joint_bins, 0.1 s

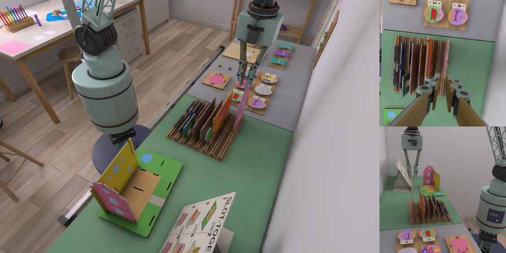R joints 57 25 102 -1 54 -85, 417 -602 302, -2 0 -100, 48 -88 -1, 14. Torso joints 72. Base. Camera -133 -1080 790, 37 57 -73, 85 -52 2

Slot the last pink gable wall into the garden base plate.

127 129 128 127 127 129 20 128 128 128 128
